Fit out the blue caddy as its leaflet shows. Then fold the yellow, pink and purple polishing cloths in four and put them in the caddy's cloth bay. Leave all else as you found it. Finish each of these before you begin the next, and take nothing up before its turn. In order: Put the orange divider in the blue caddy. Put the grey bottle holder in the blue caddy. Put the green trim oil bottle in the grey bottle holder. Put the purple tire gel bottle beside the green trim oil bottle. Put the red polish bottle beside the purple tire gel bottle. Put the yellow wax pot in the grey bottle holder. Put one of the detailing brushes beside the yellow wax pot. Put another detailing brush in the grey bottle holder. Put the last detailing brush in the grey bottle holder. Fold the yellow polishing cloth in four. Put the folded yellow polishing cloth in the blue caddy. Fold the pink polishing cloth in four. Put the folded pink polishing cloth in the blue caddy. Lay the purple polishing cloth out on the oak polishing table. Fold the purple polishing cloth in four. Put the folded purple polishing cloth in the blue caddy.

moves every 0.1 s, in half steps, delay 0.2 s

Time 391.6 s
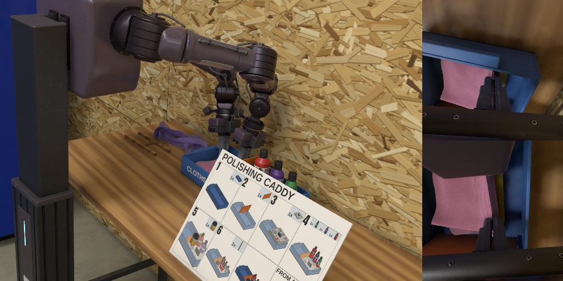C523 R537700674480598495577519562002e535595614 L524700690504594467577518562003e453602710

R504504502499484496500 L494504495499484496500
R504504502499486496500 L493504497499486496500
R502504503499488496500 L494504499498488497500
R501504502499490498500 L494502499499490498500
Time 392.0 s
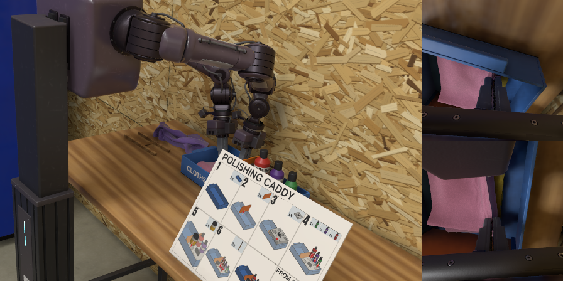C523 R539701675484598492569517570002e534595618 L523701690511594468569516570003e448605717

R501502502499492498500 L494500499502494499500
L494500499500496500500
hold
hold
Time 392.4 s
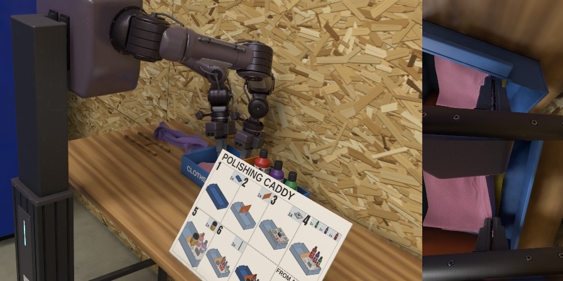C523 R539702675486599491565516574002e533595620 L523702689513594468565516574003e446606718

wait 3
L498498501
hold
hold
R496498498500500500512 L496498501502500499511
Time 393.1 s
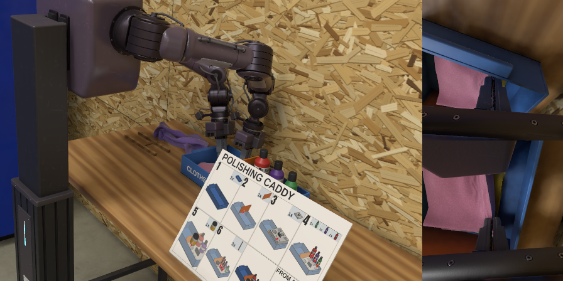C523 R539702675486599491565516574002e533595620 L523702689513594468565517574003e446606718

hold
hold
R497498499
hold
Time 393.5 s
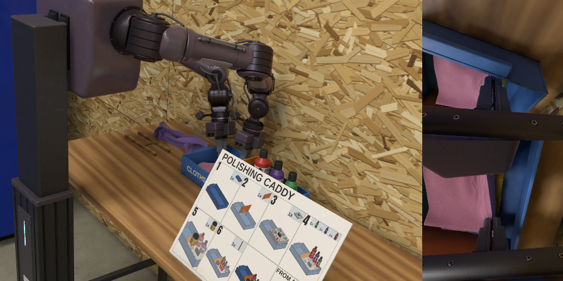C523 R539702675486599491565516574003e533595619 L523702690513594468565516574007e446606718

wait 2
R497496499 L496496498
R497494499502500499500 L497492499
R497490499 L497490499502500499500
R498488501502500499500 L497488499
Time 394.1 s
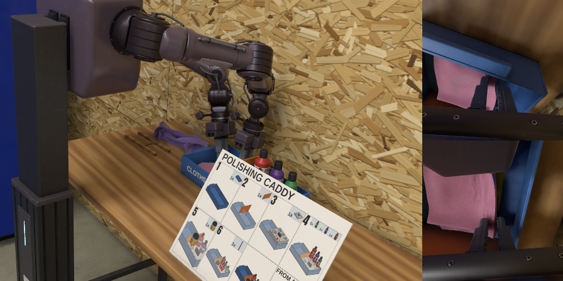C523 R540702675486599491565516574014e533595620 L523702690513594468565516574014e446606718

R497484502503500498500 L496484501503502498500
R496480501 L494480502
R496476498503500498500 L493476500504500499500
R495472496503500498500 L493472500506500498500
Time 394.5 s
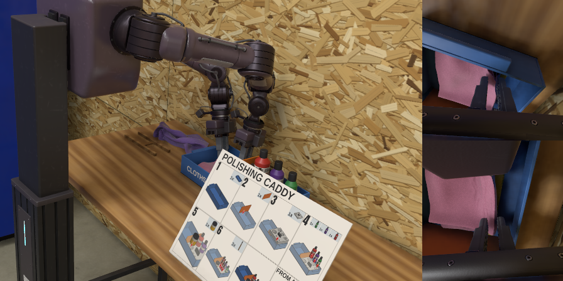C523 R540699676487599493565514574014e534593617 L524699690514594470566514574014e445604720

R495468496503500498500 L492468498507500500500
R493466497505500497500 L490468500507500500500
R492464496504500495500 L488464501508502502500
R491458497504500495500 L484458501508502502500
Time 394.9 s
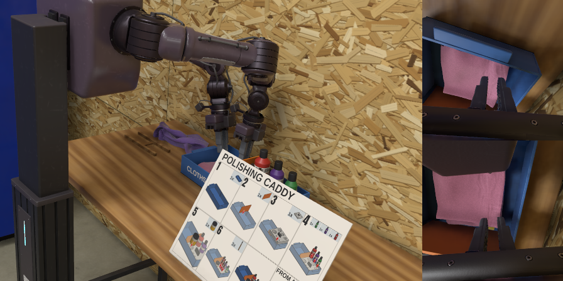C523 R539693675489599496566511575014e536590612 L523693690515596475566510575014e444601724

R488452496505500497500 L481452501511500502500e502466511
R485448496507500495500 L478448503514500503500
R488452496505500494500e505472482 L480452502511500502500
R491462497504500495500 L484464501508500502500
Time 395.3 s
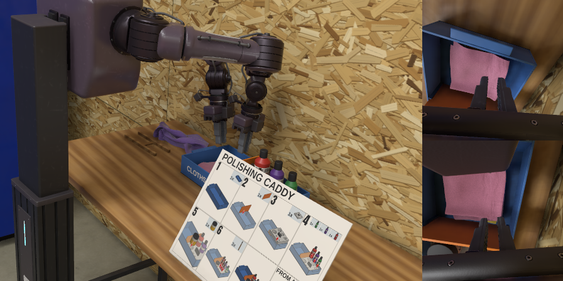C523 R538683674492600500566505575014e538585605 L520683690513598482566505575014e443594727

R492478498 L489480502
L494492502
hold
R497498499 L497498499
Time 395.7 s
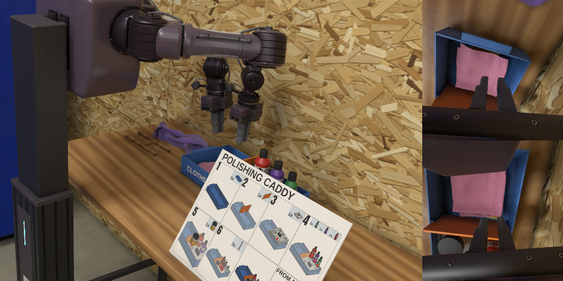C523 R536677674495600502566501575014e539582603 L517677690512598487566501575014e443591728

hold
hold
R489498502500496500500 L485498510503504501500
R483498507499492498503 L475498524504508502503
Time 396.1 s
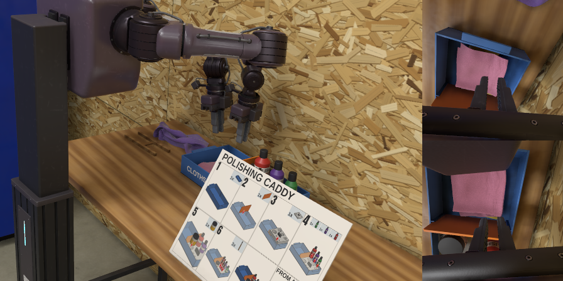C523 R536677674495600502566502575014e539582603 L517677690512598487566501575014e443591728

R474498511501488497500 L465496537504512502500
R466498514501482497504 L453496545504514502504
R456498518499476496500 L440496558505518504500
R452498521498474494500 L433496568506522505500
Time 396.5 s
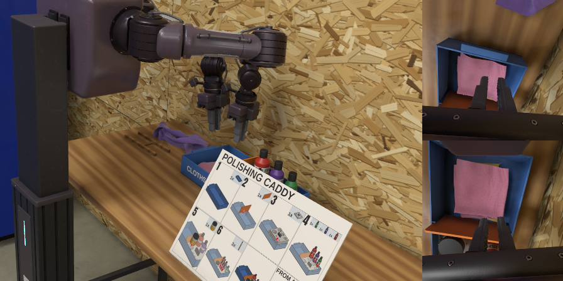C523 R533677675495600502562501579014e539582605 L513676695510599489570501571014e440590731

R451500524499472496500 L433496568508522504500
R453502527499470496503 L435498564507522503503
R456502531499470498500 L440498558505520504500e458484527
R458502534499470498500 L444498553505520504500e460480523
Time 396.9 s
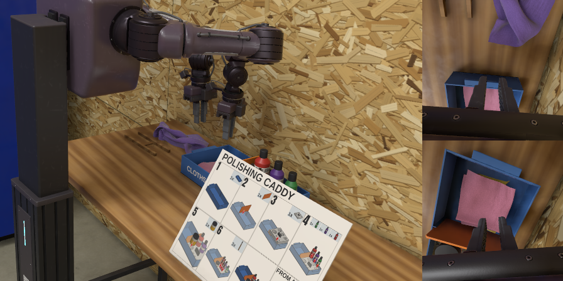C523 R523677681499600501542500591021e537582614 L498676711506600493582499558021e426587742

R463504538500468500500 L450498547504520502500
R465506541500468500503 L452500543504520502503
R464506542502468499500 L454500542504520502500
R464506542502468499500e473500553 L455502541503518501500
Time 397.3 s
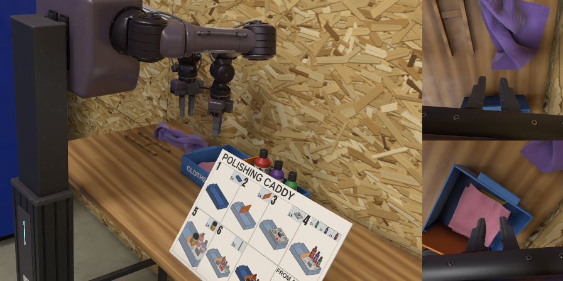C523 R514678689500600500519500598024e533582625 L486676723503600496590499544024e417584747

R465506541500468500500e470496555 L455500541503518501500
R465506541500466500500 L455500541504520502503
R466506543503466501500 L455500541504520502500
R468506542501468502504 L457500540503518501500
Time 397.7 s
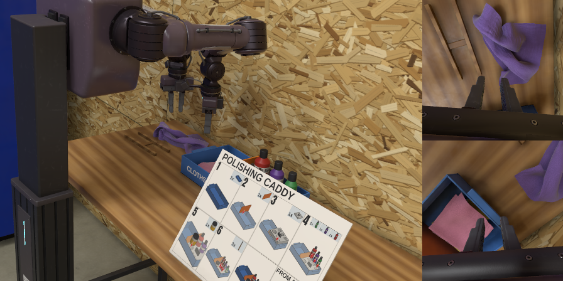C523 R506680699500600500494500600024e526582636 L477676733502600498595499530027e407582750

R470512538500470500500 L459502536503518501500e467488506
R473518535502472499500 L465502534504518502500
R478526532502474499500 L470502530506516501500
R483534529500476500500 L474504525506514501503
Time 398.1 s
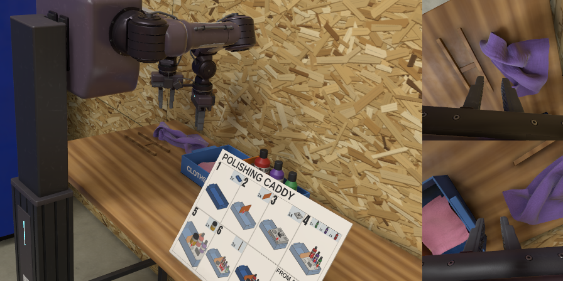C523 R499682709500600500470500595026e519582645 L467677742501600500599499516027e399580752

R487538526500478500500 L478504525506514501500
R490542524502480499500 L482506522506514501500
R491538518503482501500 L485504517506514501500
R493530515501486502503 L489502512504510499500
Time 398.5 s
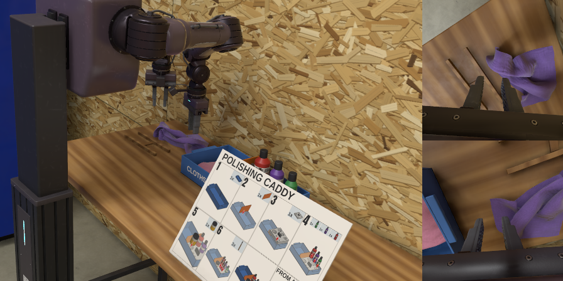C523 R496689715500600500455500589028e512586651 L462678748500600503600500506027e395580752

R497522509500490500500 L491502508504506499500
R496516505502492499500 L493502505503506501500
L496500501
R501500497 L499498498
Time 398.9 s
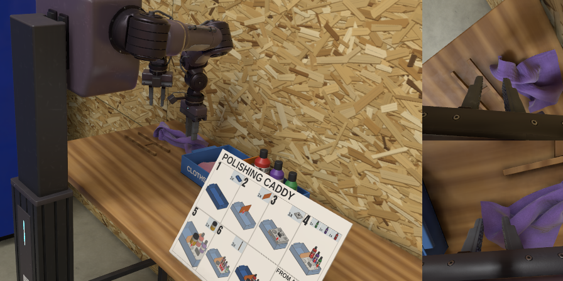C523 R495697720500600500444500583028e506591655 L459679752500600507600500497030e392580752

R501498497500500500500
R501498497
hold
hold
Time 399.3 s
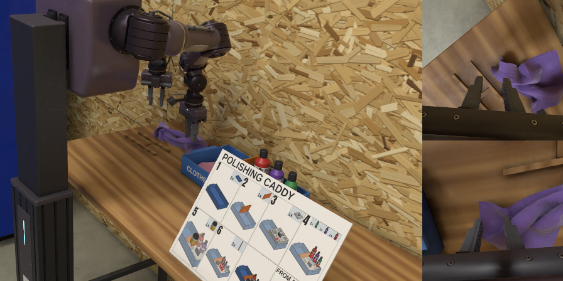C523 R494698720500600500443500582031e505591655 L459679752500600507600500496030e392580752

hold
hold
R501498494 L501498494
R502498492 L503498493
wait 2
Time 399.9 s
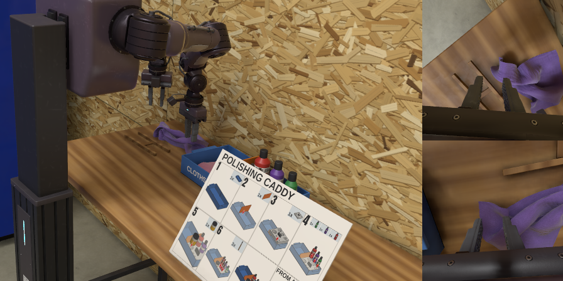C523 R495698720500600500443500582031e506591655 L459679752500600507600500496030e393580752

L501498497
hold
R499500496
R499508496
R499516496
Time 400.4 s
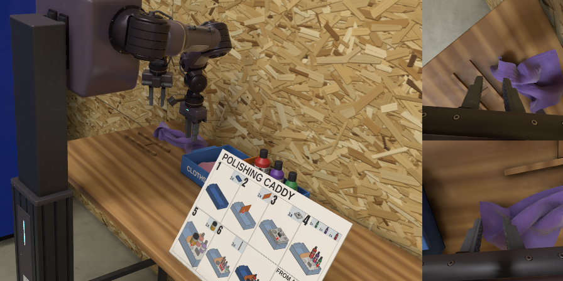C523 R495698719500600500443500582031e506591655 L460679752500600507600500496030e393580752

R498524494
R495530493
R497528495
R497524495
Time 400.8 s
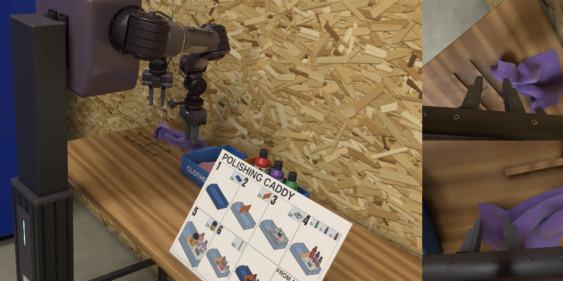C523 R494703719500600500443500582031e504595656 L460679752500600507600500496030e393580752

R499520496
R499516496
R499512496
R499506496500502500500
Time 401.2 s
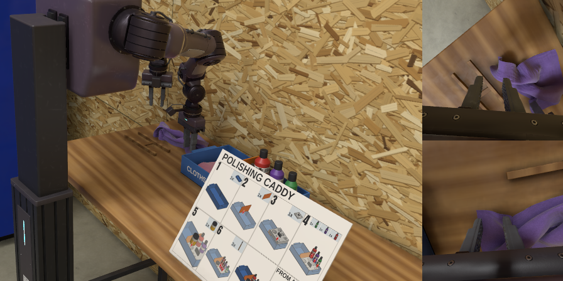C523 R494708719500600500443500582031e501598656 L460679752500600507600500496030e393580752

hold
R499500496
hold
hold
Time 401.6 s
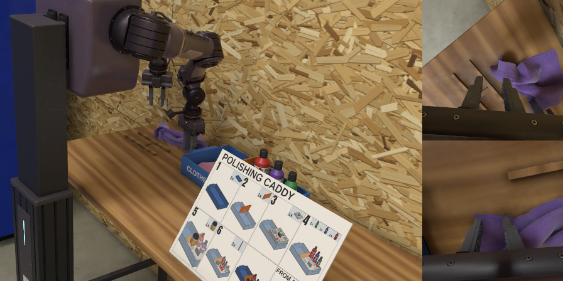C523 R494710719500600500444500583031e501599656 L460679752500600507600500496030e393580752

hold
R499500496
R499502496
R499504496
R499504496499500498497
hold
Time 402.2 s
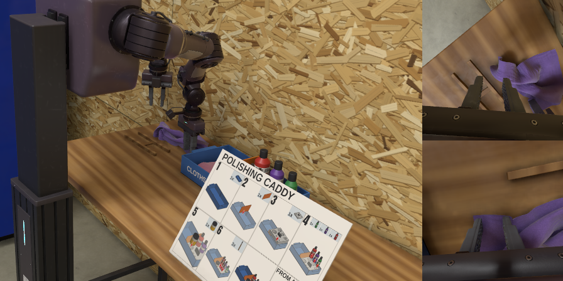C523 R494710719500600500444500583031e500599656 L460679752500600507600500496030e393580752

R501504494500500500491
hold
hold
hold
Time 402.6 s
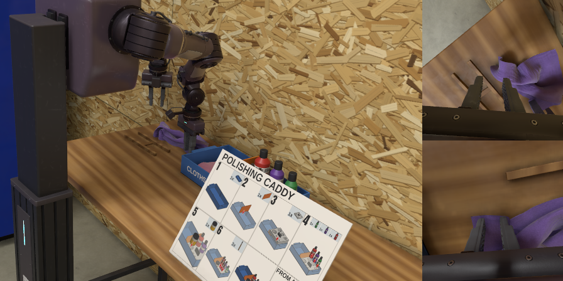C523 R494710719500600501444499583022e501599656 L460679752500600507600500496030e393580752

R502502492497500499495
hold
R501504494
hold
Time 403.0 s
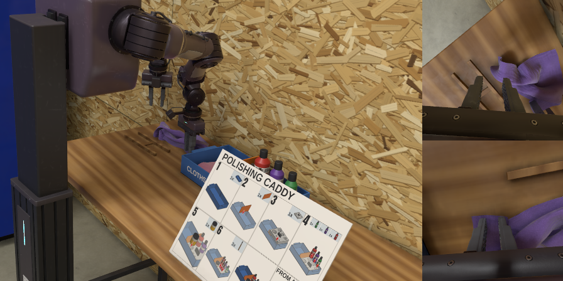C523 R494710719499600500444500583018e500600656 L460679752500600507600500496030e393580752

R500504493499500498494
hold
R500502493
hold
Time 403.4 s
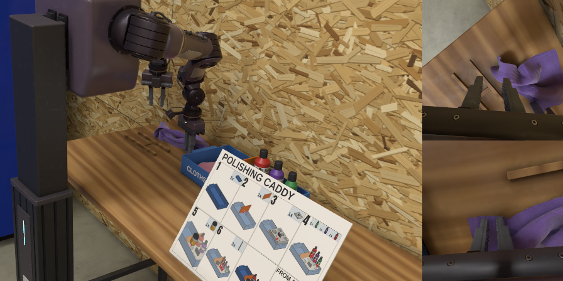C523 R494710719500600500444500583012e500600657 L460679752500600507600500496030e393580752

R500504493500500500496
hold
hold
hold
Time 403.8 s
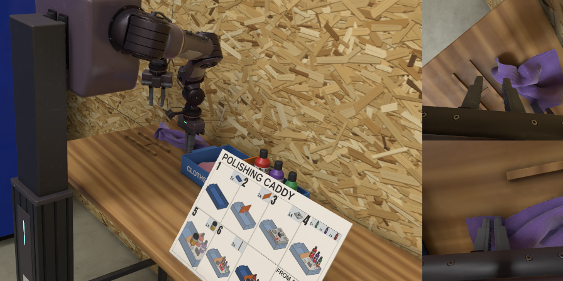C523 R494710719500600500443499583005e500599656 L460679752500600507600500496030e393580752

R502502492499500498495
R502504492
hold
hold
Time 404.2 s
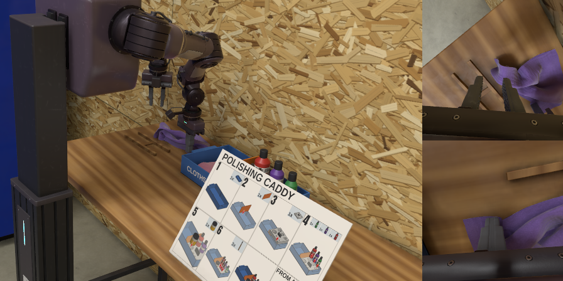C523 R494710719500600500443500582000e500599656 L460679752500600507600500496030e393580752

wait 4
R500502493
hold
hold
hold
R501500494498500501500
R503496493498498501500
R502490492
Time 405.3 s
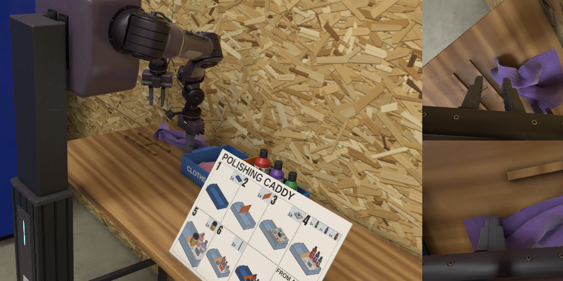C523 R494710719500600500443500582000e500599656 L460679752500600507600500496030e393580752

R502484492500496500510
R504484492500494500509
R508486490500494500520
R510488486500494500500
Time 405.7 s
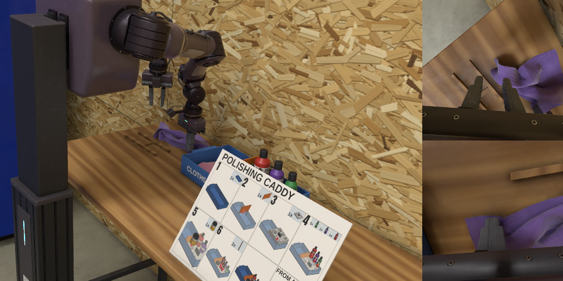C523 R495708718500600500441500581000e502597656 L460679752500600507600500496030e393580752

R513490484500492500516
R513494486500494500500
R508496490500496500500
hold
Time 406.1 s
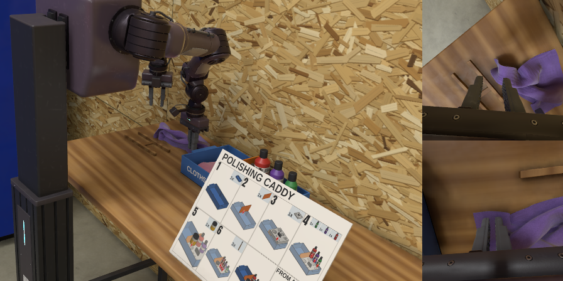C523 R497706716500600499437500578022e506595654 L460679752500600507600500496030e393580752

R501498494
hold
hold
hold
hold
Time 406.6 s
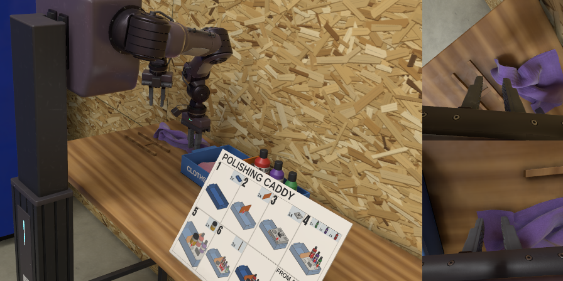C523 R498706716500600499436500577026e507595654 L460679752500600507600500496030e393580752

R499500496500498500500
R501504494500496500500
R502508492502496499500
R503510491502496499500
R503510493
R501508494501498502500
